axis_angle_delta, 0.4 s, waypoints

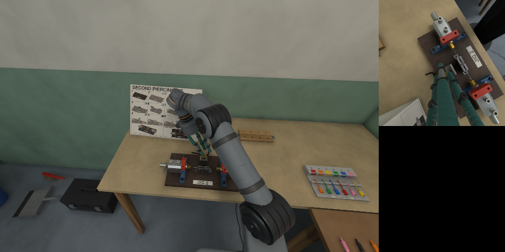R 567 148 87, -12 -44 -89, -95 -20 23, 31. Base. Camera 24 177 716, 75 7 -66, 9 -100 0

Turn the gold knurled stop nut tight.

position: -0.1 0.4 0.4; rotation: 0.86 -0.14 0.48 28.9; gripper: 3.1
base: 0.0 0.0 0.0
